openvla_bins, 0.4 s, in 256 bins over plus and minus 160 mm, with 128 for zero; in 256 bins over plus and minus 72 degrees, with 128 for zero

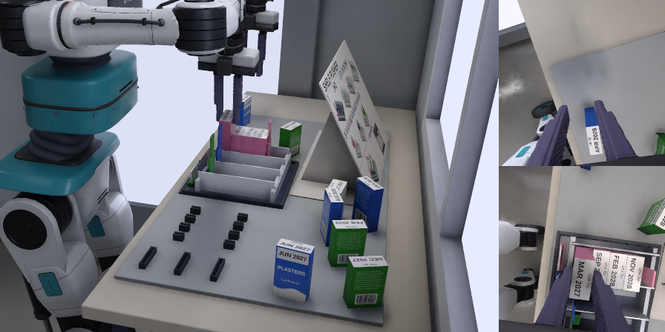R -50 -116 1416, -3 84 53, 97 15 -18, 28. L 5 -267 1692, -4 91 42, 93 19 -31, 38. Base. Camera 632, 5 -91 -42

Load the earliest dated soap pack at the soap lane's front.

126 136 143 117 126 130 49 128 128 128 128 128 128 75 128 128 128
